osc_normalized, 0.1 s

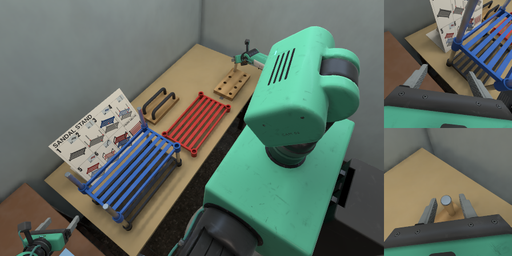R 537 -895 130, 60 -47 -65, -61 -79 0, 50. L 573 404 233, 46 -60 -65, -78 -62 1, 90. Base. Camera 83 291 1074, 33 -47 -82, -82 -57 0

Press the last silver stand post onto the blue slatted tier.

[0.010, -0.008, -0.015, 0.000, 0.000, 0.000, 0.10, 0.000, 0.000, 0.000, 0.000, 0.000, 0.000, -0.63, 0.000, 0.000, 0.000]
